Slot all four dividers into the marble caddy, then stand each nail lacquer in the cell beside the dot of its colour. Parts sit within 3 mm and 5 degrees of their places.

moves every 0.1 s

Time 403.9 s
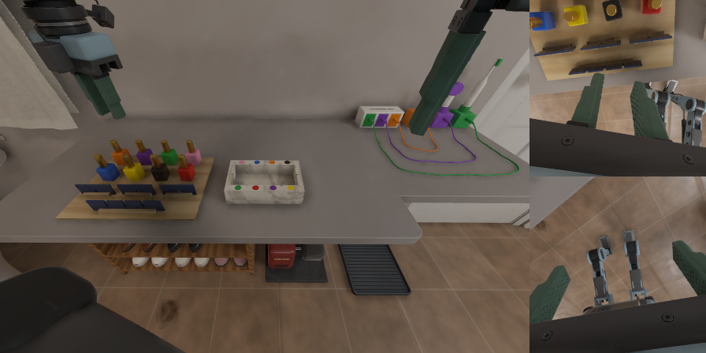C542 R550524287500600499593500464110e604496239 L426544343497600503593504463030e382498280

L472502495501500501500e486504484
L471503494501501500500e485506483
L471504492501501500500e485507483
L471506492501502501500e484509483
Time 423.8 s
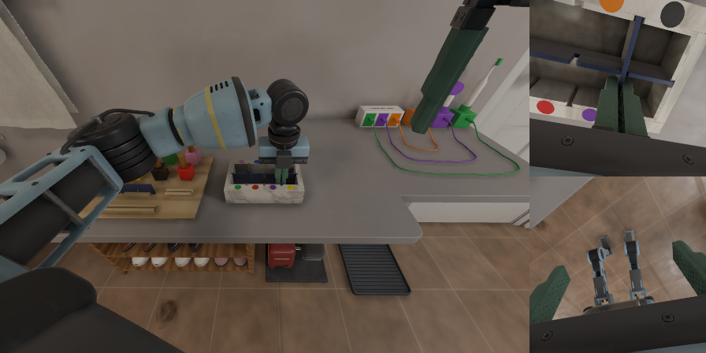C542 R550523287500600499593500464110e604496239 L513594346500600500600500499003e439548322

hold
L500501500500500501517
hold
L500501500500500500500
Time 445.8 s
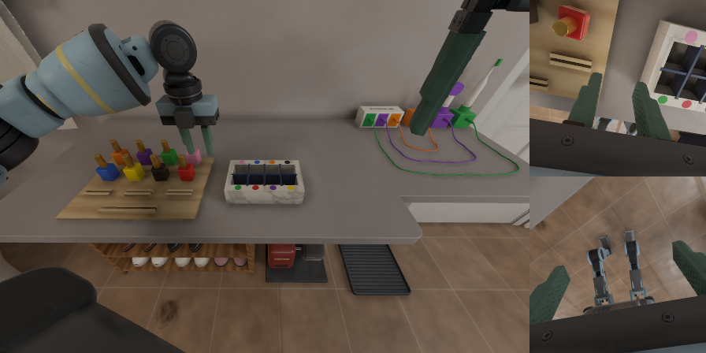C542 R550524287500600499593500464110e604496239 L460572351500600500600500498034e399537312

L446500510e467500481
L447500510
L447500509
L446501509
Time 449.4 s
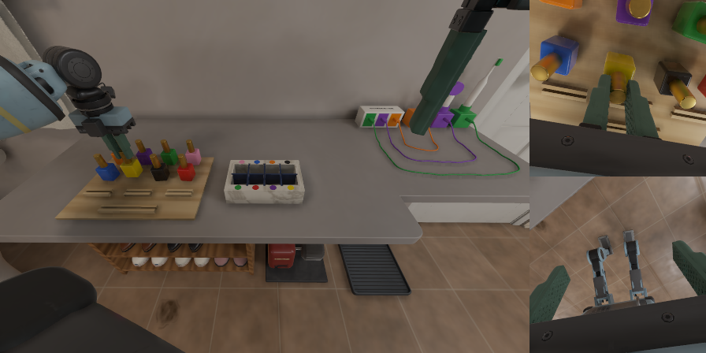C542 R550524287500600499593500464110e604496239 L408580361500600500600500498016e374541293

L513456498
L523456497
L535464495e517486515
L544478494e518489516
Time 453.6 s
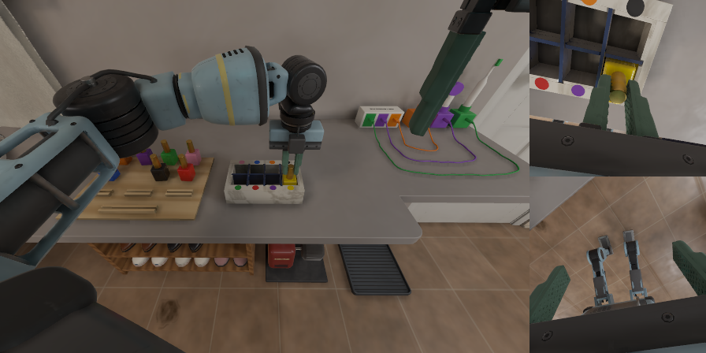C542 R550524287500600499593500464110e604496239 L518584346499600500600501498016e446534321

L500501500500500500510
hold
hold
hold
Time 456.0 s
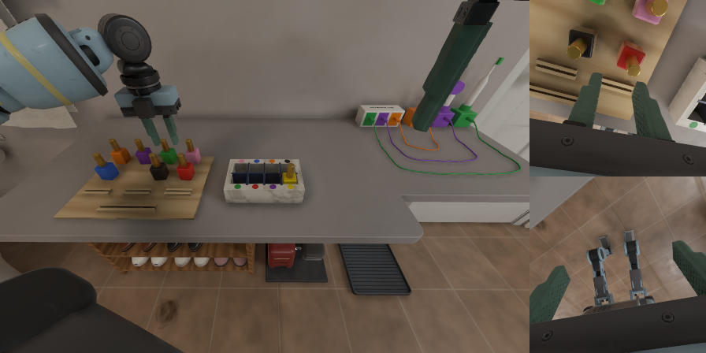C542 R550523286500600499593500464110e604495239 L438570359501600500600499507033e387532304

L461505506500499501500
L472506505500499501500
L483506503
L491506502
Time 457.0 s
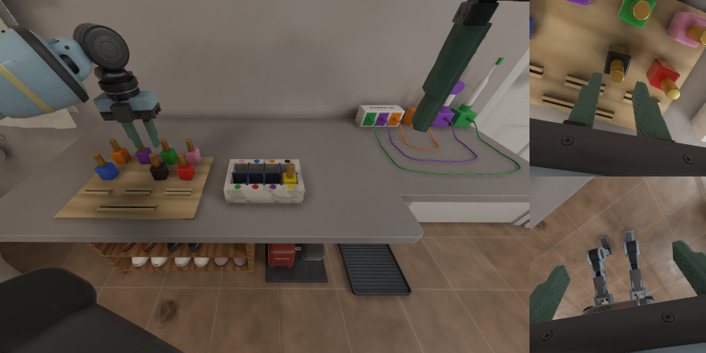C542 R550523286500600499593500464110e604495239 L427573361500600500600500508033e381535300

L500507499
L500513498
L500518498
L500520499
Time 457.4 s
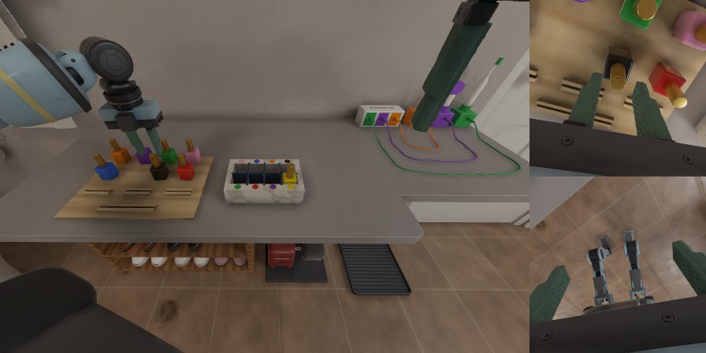C542 R550523286500600499593500464110e604495239 L427578360500600500600500509033e380537299

L500518500e498502498
L500514500
L500508500
hold
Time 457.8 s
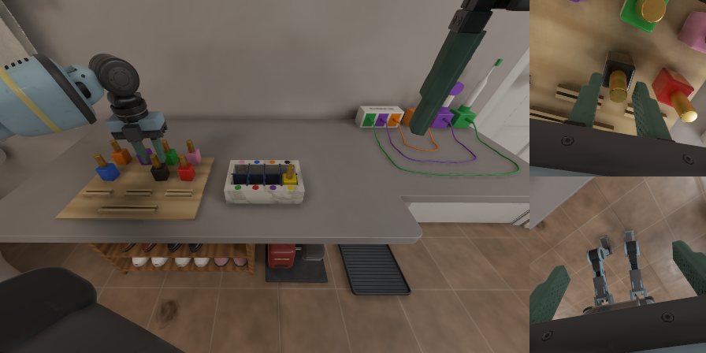C542 R550524287500600499593500464110e604496239 L427585360500600500600500509033e380539299

L500501500
L500500500500500500466
hold
L500500500
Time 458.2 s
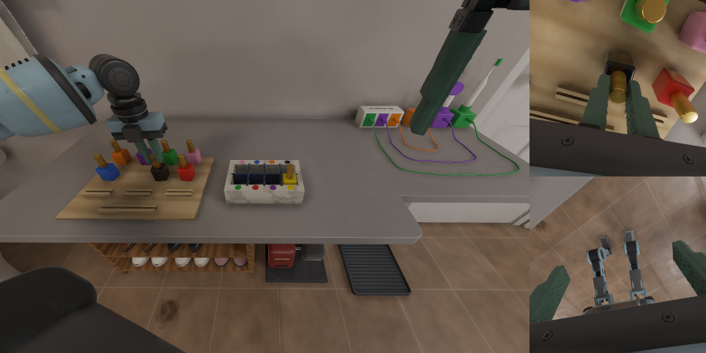C542 R550524287500600499593500464110e604496239 L427585360500600500600500509017e380539299

hold
L500499500
L500491500
L501480500
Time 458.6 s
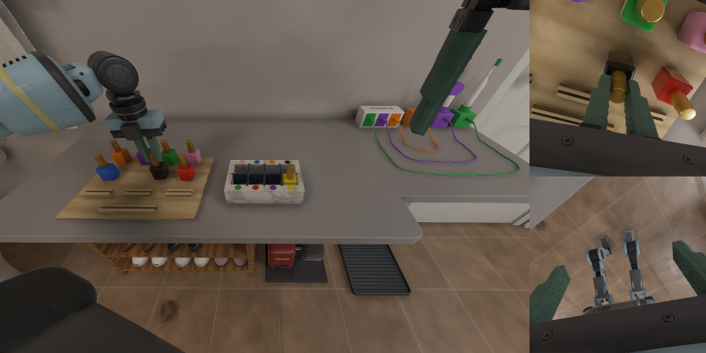C542 R550524287500600499593500464110e604496239 L427583360500600500600500509016e380539299

L505466500
L510456499500501500500
L520455499500502500500
L531459499500502500500e521479513
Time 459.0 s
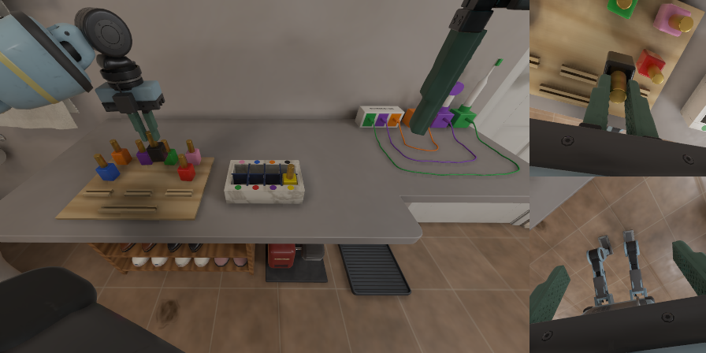C542 R550524287500600499593500464110e604496239 L433566360500600500600500507016e384534302

L542472499
L550485498500501500500
L554494498500502500500
L555498499
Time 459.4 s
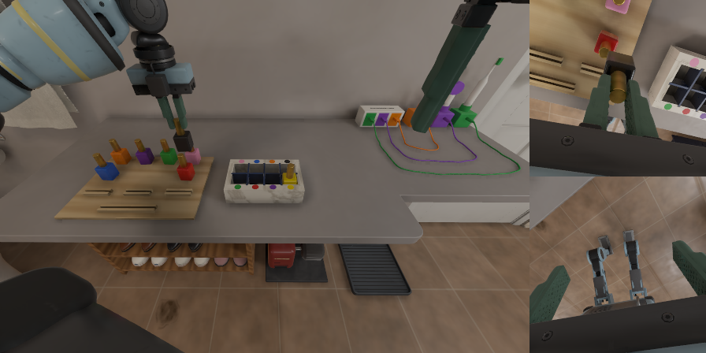C542 R550523286500600499593500464110e604495239 L454559359499600500600501505016e396527309

L555500499500502500500
L555501498e538494515
L555500498500502499500e539491512
L555500498
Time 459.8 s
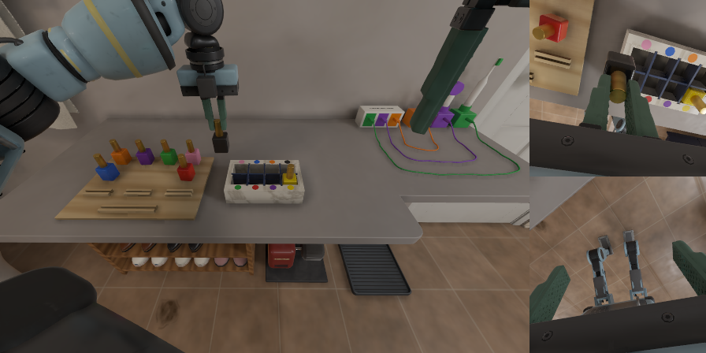C542 R550523287500600499593500464110e604495239 L477560358500600500600500503016e413525316

L554500498501502500500
L555501498
L554504499500501500500
L554507499500502500500
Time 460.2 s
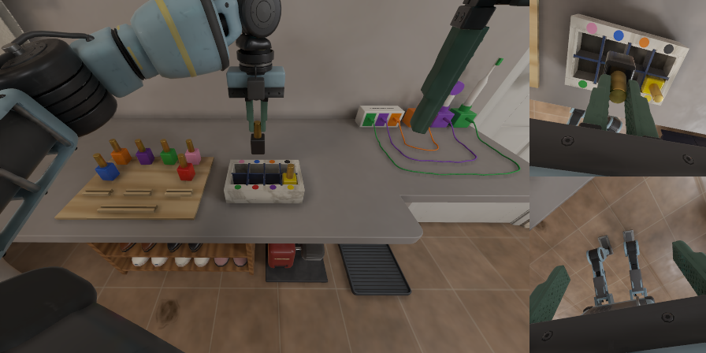C542 R550523286500600499593500464110e604495239 L501561357499600500600501501016e433524319

L550511498e545501499
L544516498e539502497
L530518499501501499500
L517518500
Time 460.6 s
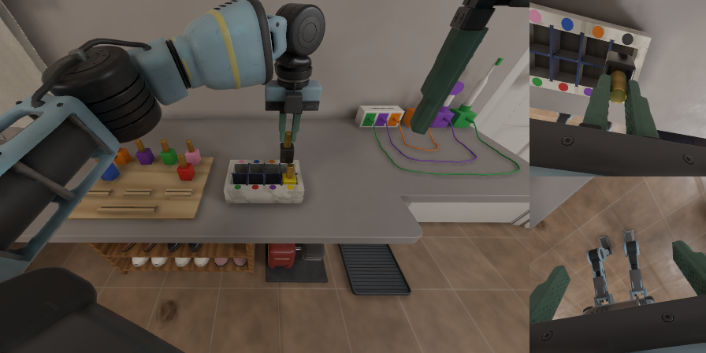C542 R550523287500600499593500464110e604496239 L517568356500600501600500499016e450525319

L507513501500501500500
L503509500
hold
L499501500
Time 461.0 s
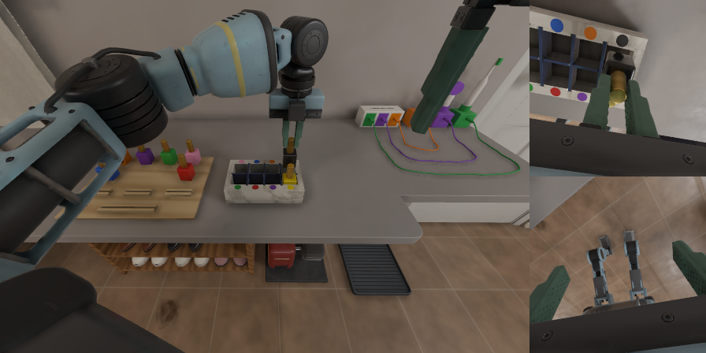C542 R550523287500600499593500464110e604495239 L519571356500600500600500498016e452528319

hold
hold
L500503500
L500507499
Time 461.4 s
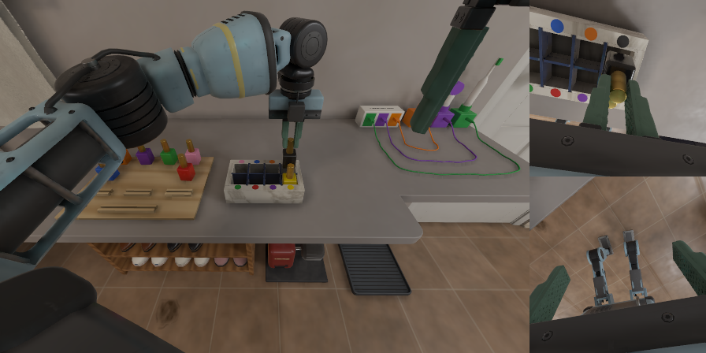C542 R550523287500600499593500464110e604495239 L518572356500600500600500498016e452528319

L500511499
L500513500
L500517501499500499500
L500518500
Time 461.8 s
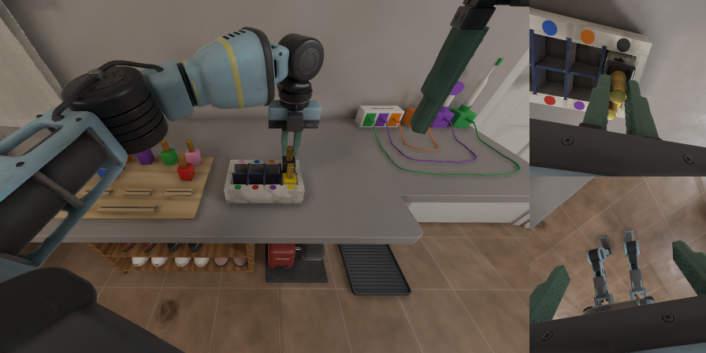C542 R550523287500600499593500464110e604496239 L518578356500600499600500498016e451531320

L500516500500500500500
L500513500
L500509500
L500505500
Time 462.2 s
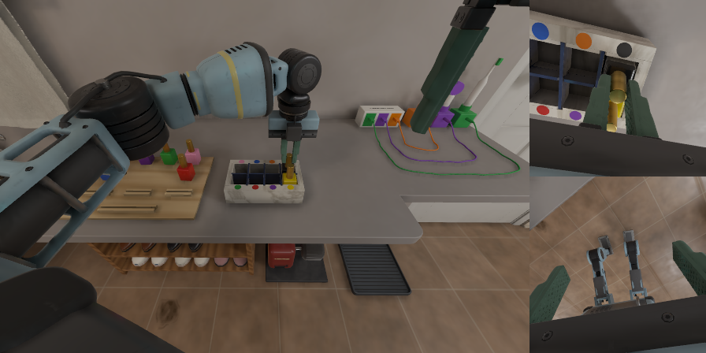C542 R550523287500600499593500464110e604496239 L518583356500600500600500498016e450534320

hold
hold
L500501500500500500510
hold
hold
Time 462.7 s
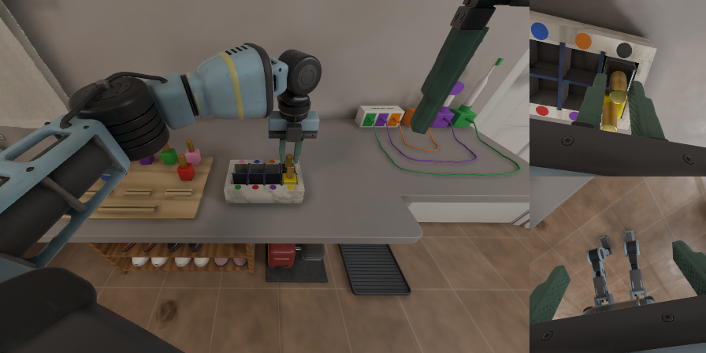C542 R550523287500600499593500464110e604496239 L518584356500600500600500498025e450534320

hold
L500495500
L500486500
L497476501
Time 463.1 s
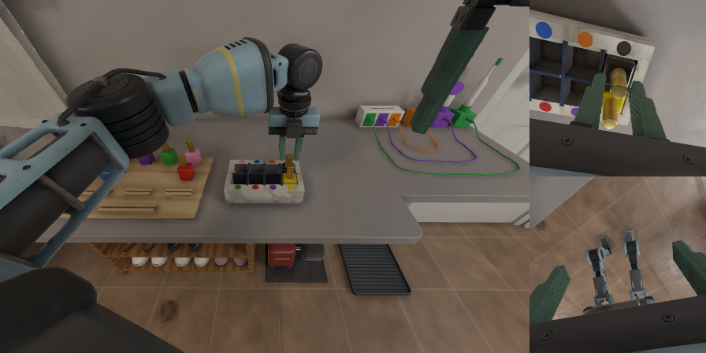C542 R550523286500600499593500464110e604496239 L518581356500600500600500498026e450533320

L490468502500499500500e495481498
L479471504
L465482506500499500500
L454495509500499500508
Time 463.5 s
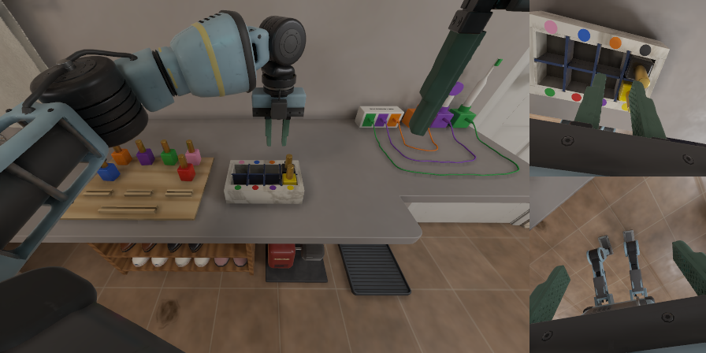C542 R550524287500600499593500464110e604496239 L507571359500600500600500500026e443528320

L449498511500499500500
L446500511500499500500e456499498
L446500510500498500500
L445500510
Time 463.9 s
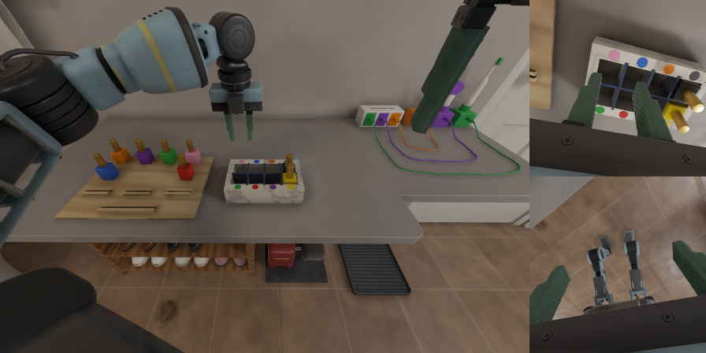C542 R550523286500600499593500464110e604496239 L484570363501600501600499502034e424528319

L445500511
L445501511499499501500
L446500511500498501500e468501490
L446500511500498500500e468502488
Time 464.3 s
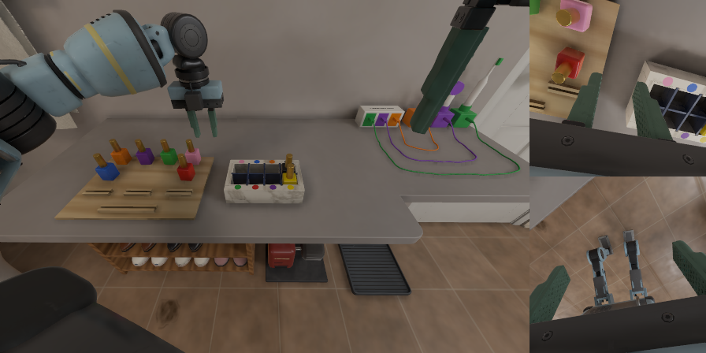C542 R550523287500600499593500464110e604496239 L461570368500600501600500504034e408530315

L446500511e471503488
L445501511500499500500e474502488
L446500511
L446500510500498501500
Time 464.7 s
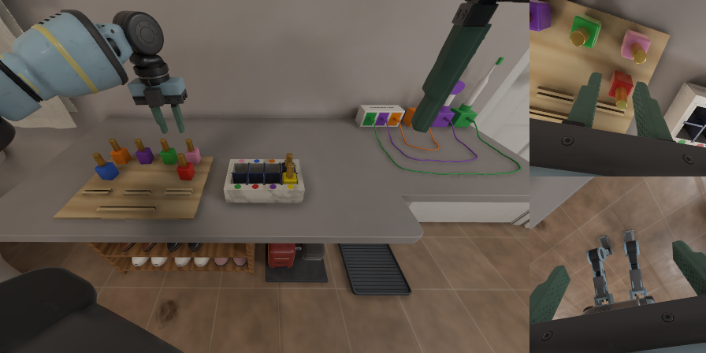C542 R550523286500600499593500464110e604495239 L438569373501600500600499505034e397531310

L446501511
L447503511
L449504510500499500500
L457505508
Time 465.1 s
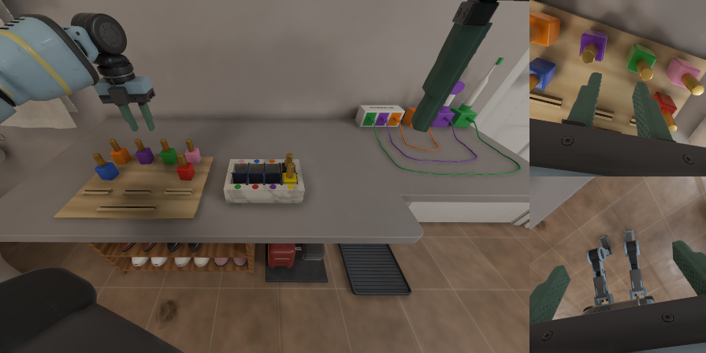C542 R550523286500600499593500464110e604495239 L415571377500600500600500507034e390533307

L469506506500499500500e495499497
L480506504
L489505503501499501500
L495505501
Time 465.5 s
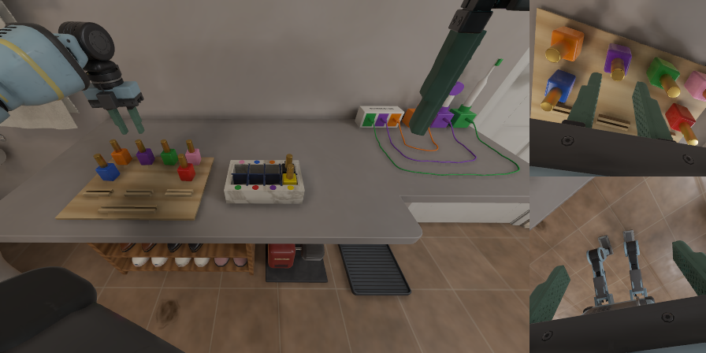C542 R550524287500600499593500464110e604496239 L408574379500600500600500508034e389534306

hold
hold
hold
L501505500500501500500
L502510499
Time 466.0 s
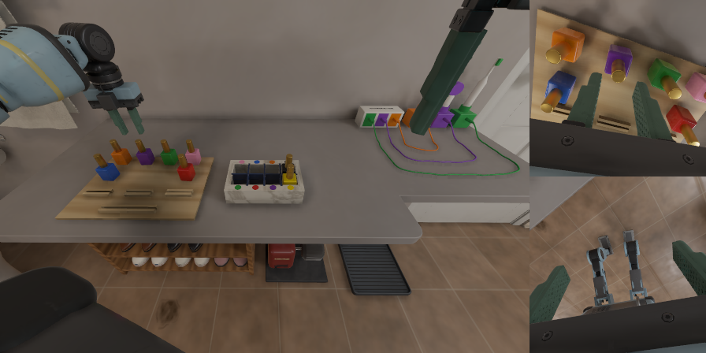C542 R550524287500600499593500464110e604496239 L408575379500600501600500508034e388534305

L501516499499501499500
L500519499
L500519500
L500516500
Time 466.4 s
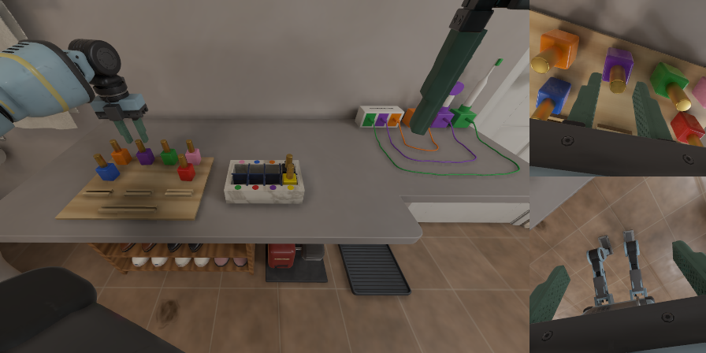C542 R550524287500600499593500464110e604496239 L408582379501600500600499507034e387537305

L500511500
L500506500
hold
hold
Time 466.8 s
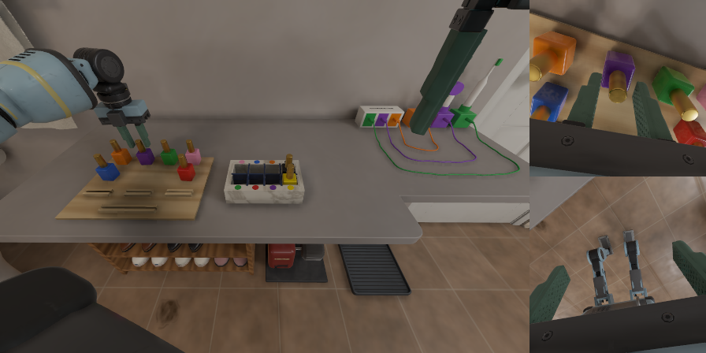C542 R550524287500600499593500464110e604496239 L408585379501600500600499507034e387538305

L500500500500500500466
hold
hold
hold
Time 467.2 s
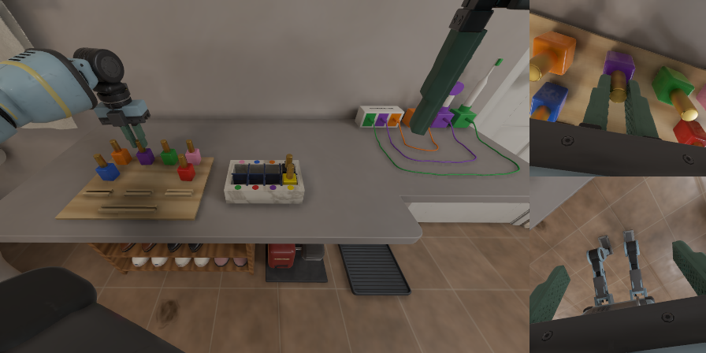C542 R550524287500600499593500464110e604496239 L408585379501600500600499507017e387538305

L500499500
L500491500
L501480500
L503467499
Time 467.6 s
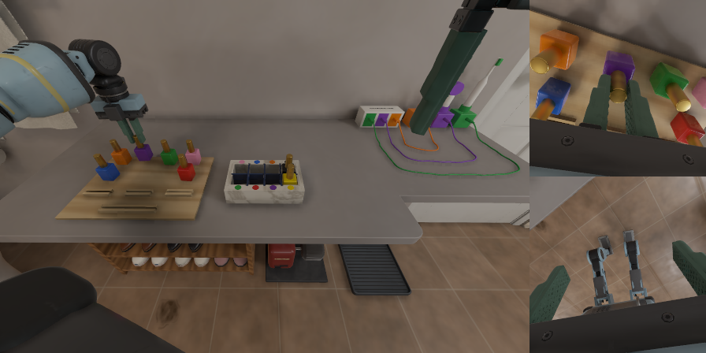C542 R550524287500600499593500464110e604496239 L408580379501600500600499507016e387537305

L507457497500501500500
L518456494e508480502
L531463490500501500500
L542476486500502501500
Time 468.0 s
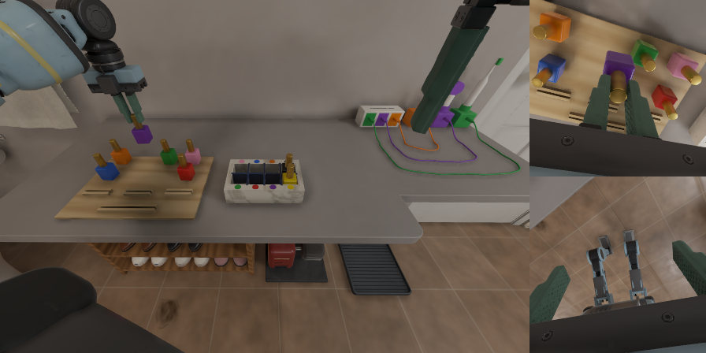C542 R550523286500600499593500464110e604495239 L418562376500600500600500505016e390530306

L549488484
L552496483
L552499483499501499500
L553500483e514495507
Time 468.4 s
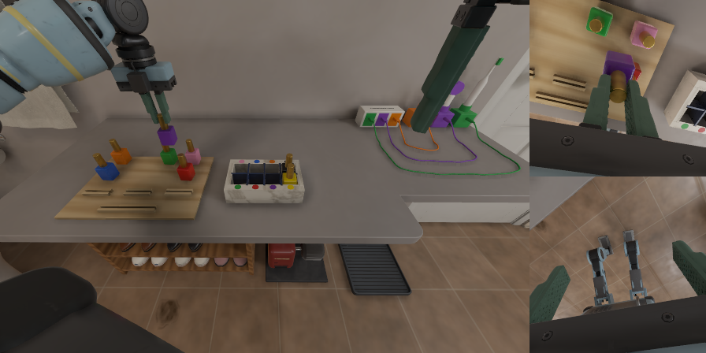C542 R550523286500600499593500464110e604495239 L440561368500600500600500504016e395529309

L552500483500501500500
L553499483
L553500483500502500500
L553500483
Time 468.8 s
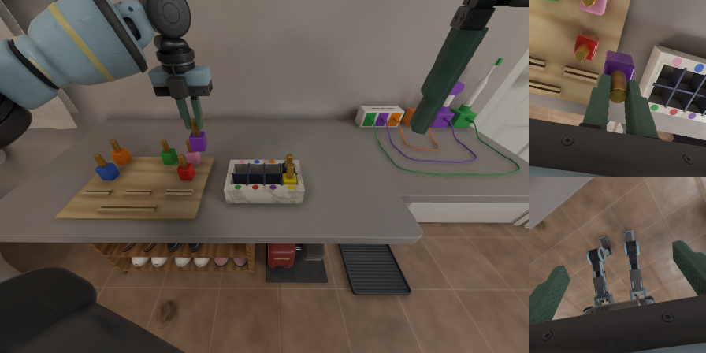C542 R550523287500600499593500464110e604496239 L462561361499600500600501502016e403527313

L552500483e527494509
L552500483500501499500e530492509
L552500483e531495508
L551503483500502500500e535496508
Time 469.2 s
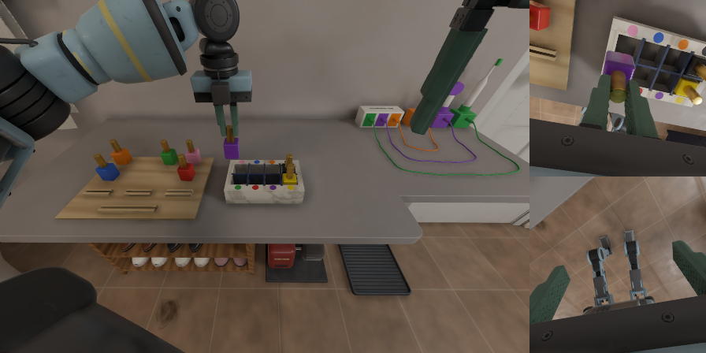C542 R550523287500600499593500464110e604495239 L485561353500600500600500501016e416525317

L551506483
L548509485500501500500
L543513486
L531515490
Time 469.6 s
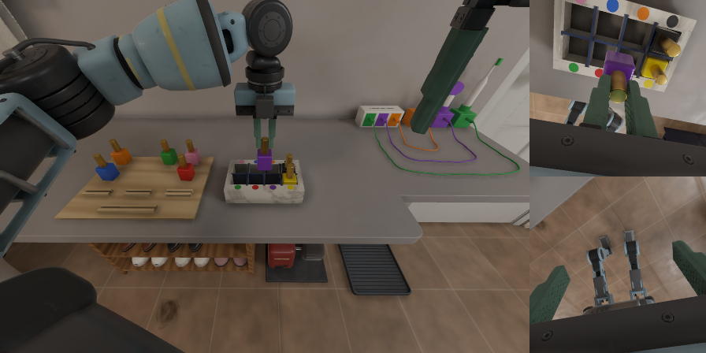C542 R550523287500600499593500464110e604496239 L504566347499600500600501499016e432525319

L518516494
L507513498500501500500
L503509499
hold
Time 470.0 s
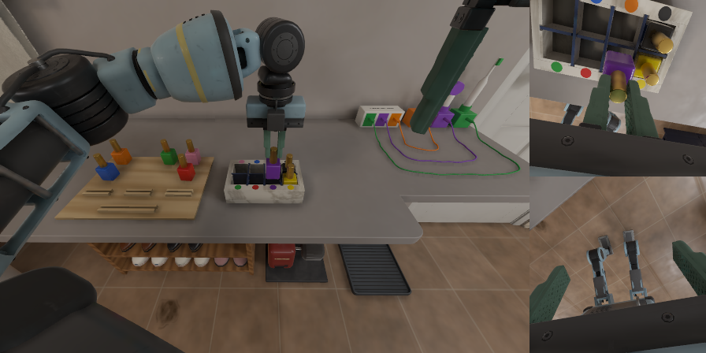C542 R550523287500600499593500464110e604496239 L507571345500600500600500498016e435528320

L500501500
hold
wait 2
L500503500500500499500
L500506501500500498500e496500500
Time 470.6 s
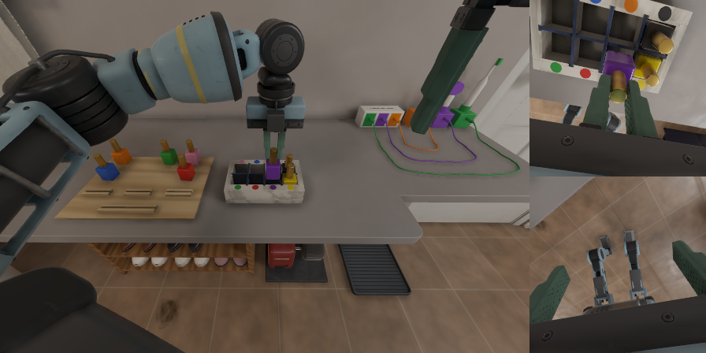C542 R550523287500600499593500464110e604496239 L507572346500600500600500498016e435528320

L500511501
L500513500
L500517500
L500518500
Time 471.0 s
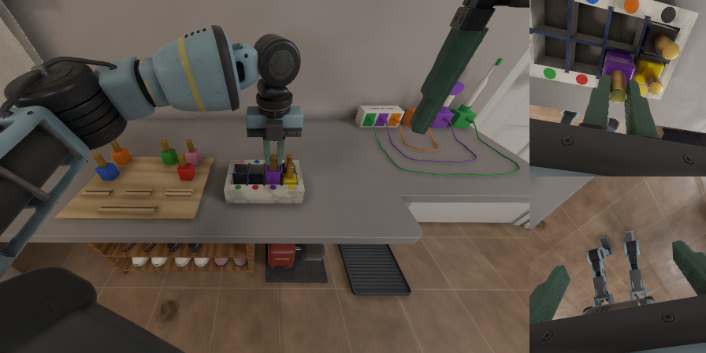C542 R550523287500600499593500464110e604496239 L507577346501600500600499498016e434530321

L500517500
L500513500
L500509500
L500505500
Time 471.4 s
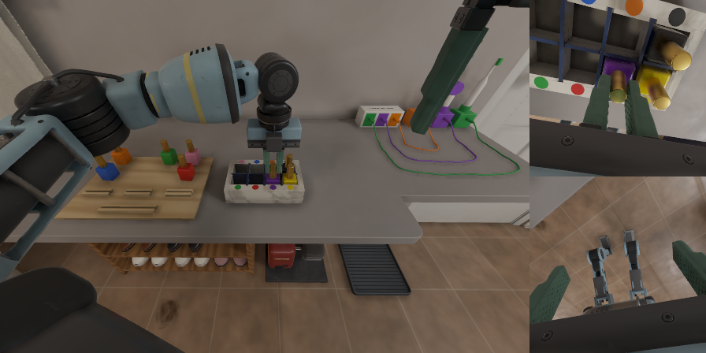C542 R550523287500600499593500464110e604496239 L507583346501600500600499498016e433534321

hold
hold
L500502500500500500510
hold
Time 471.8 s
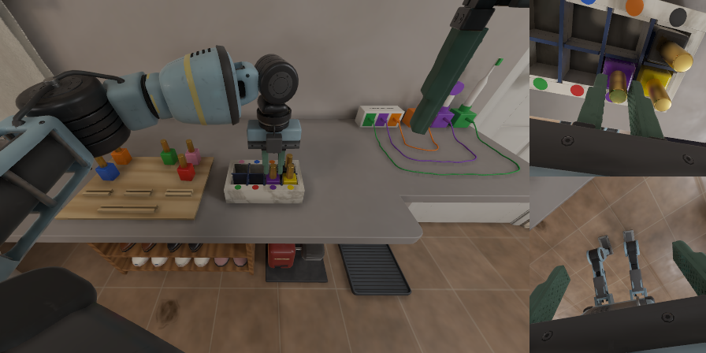C542 R550523287500600499593500464110e604496239 L507584346501600500600499498023e433534321

L500501500
hold
L500494500
L500486500
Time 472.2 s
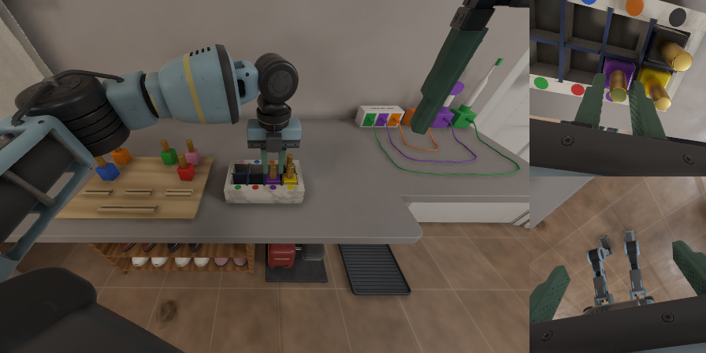C542 R550523287500600499593500464110e604496239 L507582346501600500600499498026e433534321

L497476501
L491469502
L480472505e485484496
L467483509
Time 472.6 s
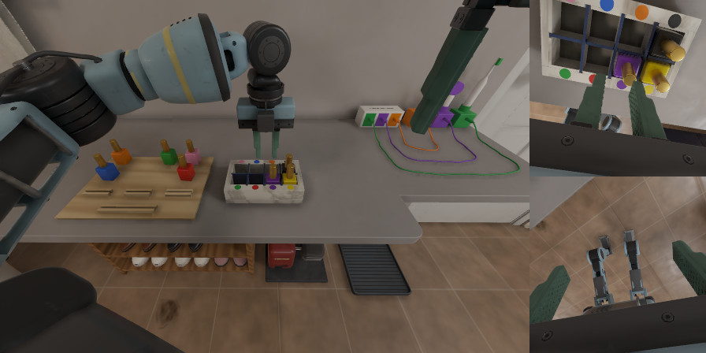C542 R550523287500600499593500464110e604496239 L501571348501600500600499498026e430528320

L456493512500500500508
L450499514
L447500514
L446501514e461503489
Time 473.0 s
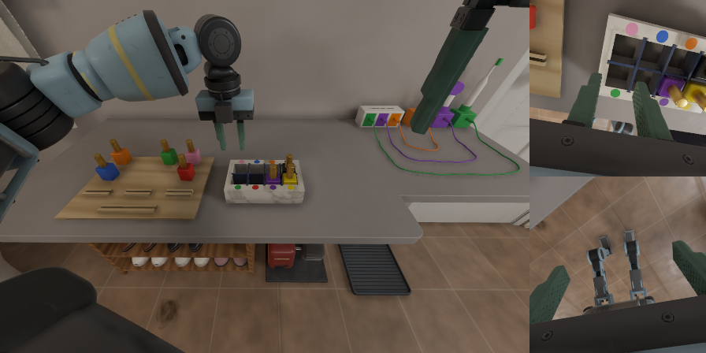C542 R550523287500600499593500464110e604496239 L480570353502600500600498498034e414529317

L447501514
L448500515
L448499515
L447500515500500501500
